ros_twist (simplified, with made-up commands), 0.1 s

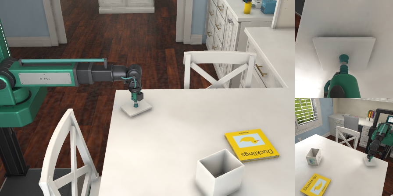R 650 1 16, 0 0 -100, 66 75 0, 0. Camera 729 -1252 911, -1 83 -56, 100 0 -2

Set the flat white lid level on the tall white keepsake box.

twist: {linear: {x: 0.005, y: -0.004, z: 0.041}, angular: {x: 0.00, y: 0.00, z: 0.00}}
gripper: {position: 0.000}
